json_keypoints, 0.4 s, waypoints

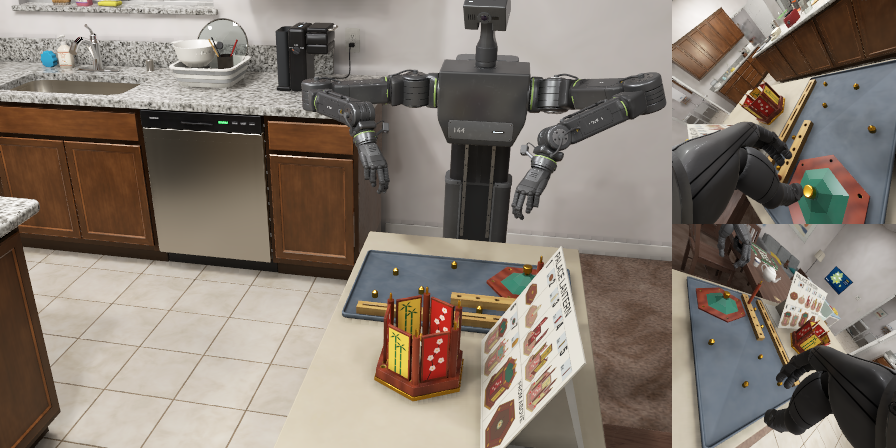R 497 -248 232, 0 0 -100, 82 57 0, 34, tips 12 16 104, 20 62 106, 5 63 105, -8 34 56, -18 33 50. L 529 139 202, 0 0 -100, -87 50 0, 30, tips 13 -18 105, 20 -61 105, 5 -61 105, -8 -34 56, -18 -33 50. Base. Camera 2278 65 979, -88 -21 -43, -23 97 -2
{"right": {"points": [496.4, -248.2, 351.8, 474.5, -263.8, 231.8, 518.9, -232.7, 231.9], "thumb": [12.3, 15.6, 104.4], "index": [20.2, 62.2, 105.7], "middle": [5.4, 62.7, 105.4], "ring": [-8.0, 34.1, 55.6], "little": [-17.6, 32.7, 50.3]}, "left": {"points": [528.6, 138.9, 322.0, 506.9, 151.2, 202.0, 550.5, 125.9, 202.1], "thumb": [12.6, -17.7, 104.5], "index": [19.9, -60.7, 105.3], "middle": [5.3, -60.6, 105.3], "ring": [-8.3, -33.7, 55.8], "little": [-18.0, -32.9, 49.8]}, "base": [0.0, 0.0, 0.000]}

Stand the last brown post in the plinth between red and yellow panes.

{"right": {"points": [495.8, -249.4, 351.2, 473.9, -264.7, 231.1, 518.4, -233.6, 231.3], "thumb": [12.4, 15.5, 104.5], "middle": [5.3, 62.5, 105.4], "ring": [-8.0, 34.0, 55.2], "little": [-17.5, 32.7, 50.4]}, "left": {"points": [527.7, 137.8, 322.4, 506.0, 150.4, 202.3, 550.2, 124.8, 202.5], "thumb": [13.0, -16.9, 104.2], "index": [19.2, -60.3, 105.3], "middle": [4.5, -60.8, 105.4], "ring": [-9.2, -33.8, 55.4], "little": [-17.8, -33.1, 50.0]}, "base": [3.3, 45.5, 0.000]}
